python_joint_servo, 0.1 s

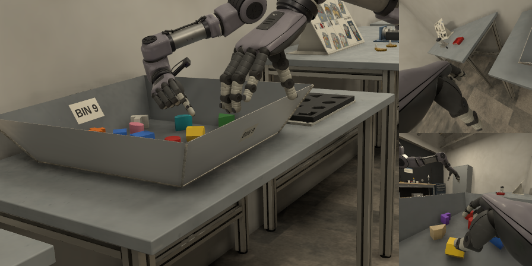R joints 3 23 71 97 -83 -67, 357 -216 811, -25 67 -70, 60 68 43, 35, tips 15 12 124, 23 80 126, 5 43 75, -11 40 66, -27 37 60. L joints 1 26 111 22 -73 9, 487 386 956, 0 0 -100, -100 0 0, 96, tips 15 12 123, 26 -105 124, 5 -106 125, -16 -106 122, -40 -102 103. Torso joints 553. Base. Camera 948 1173 1149, -40 -88 -26, -90 42 -6
right.servo_j([0.049, 0.394, 1.234, 1.689, -1.456, -1.167])
right.gripper.move(0.035)
right.move_thumb(0.015, 0.012, 0.124)
right.move_index(0.023, 0.080, 0.126)
right.move_middle(0.005, 0.043, 0.075)
right.move_ring(-0.011, 0.040, 0.066)
right.move_little(-0.027, 0.037, 0.060)
left.servo_j([0.018, 0.457, 1.933, 0.381, -1.273, 0.165])
left.gripper.move(0.096)
left.move_thumb(0.015, 0.012, 0.123)
left.move_index(0.026, -0.105, 0.124)
left.move_middle(0.005, -0.106, 0.125)
left.move_ring(-0.016, -0.106, 0.122)
left.move_little(-0.040, -0.102, 0.103)
torso.move(0.553)
base.move(0.000, 0.000, 0.000)

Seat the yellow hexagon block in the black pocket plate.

right.servo_j([0.047, 0.394, 1.242, 1.689, -1.454, -1.162])
right.move_thumb(0.015, 0.013, 0.124)
right.move_index(0.024, 0.081, 0.126)
right.move_ring(-0.011, 0.040, 0.067)
left.servo_j([0.025, 0.472, 1.955, 0.394, -1.300, 0.178])
torso.move(0.542)
